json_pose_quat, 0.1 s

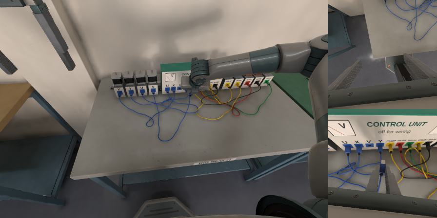R 670 -225 90, 48 -11 -87, -21 -98 1, 17. L 455 257 423, 0 0 -100, 0 -100 0, 128. Base. Camera 133 -9 595, 65 -8 -75, -12 -99 0
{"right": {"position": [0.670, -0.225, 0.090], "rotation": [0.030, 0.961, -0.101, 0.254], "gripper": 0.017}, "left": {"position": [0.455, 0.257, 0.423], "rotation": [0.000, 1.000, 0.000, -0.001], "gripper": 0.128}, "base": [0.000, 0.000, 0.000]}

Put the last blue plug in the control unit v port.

{"right": {"position": [0.714, -0.191, 0.072], "rotation": [0.002, 0.966, -0.012, 0.259], "gripper": 0.000}}
